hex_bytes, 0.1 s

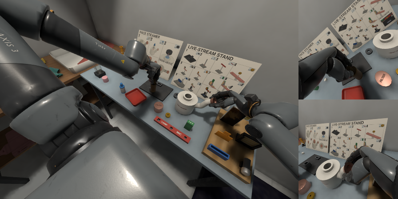R 316 396 322, -60 73 34, 50 0 87, 26, tips 17 23 123, 25 65 124, 6 66 125, -14 61 121. L 25 375 459, 1 100 1, -60 1 -80, 9, tips 17 -33 124, 25 -60 125, 6 -56 124, -14 -43 56. Base. Head 42 50. Camera 1358, 0 76 65, 100 0 0

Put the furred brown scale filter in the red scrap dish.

800800800800800800E488008008008008008008008008008008008006EB85986E8008007B5FFF800800800800800800800800800800800800800800800800800
